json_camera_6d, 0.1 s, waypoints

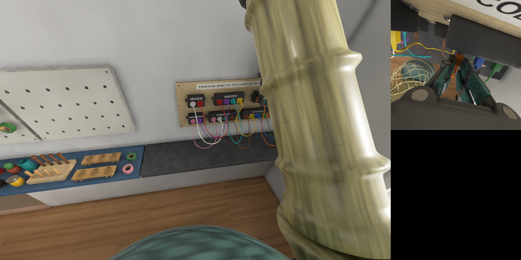R 383 -163 735, 0 76 65, 99 -9 11, 14. Base. Camera 1402, 0 -76 -65
{"arm": {"position": [0.383, -0.163, 0.735], "rotation": [-0.143, -0.643, 0.753, 0.990, -0.094, 0.108], "gripper": 0.014}, "base": [0.000, 0.000, 0.000]}

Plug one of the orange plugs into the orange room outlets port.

{"arm": {"position": [0.383, -0.167, 0.737], "rotation": [-0.143, -0.649, 0.747, 0.990, -0.095, 0.107], "gripper": 0.000}, "base": [0.000, 0.000, 0.000]}
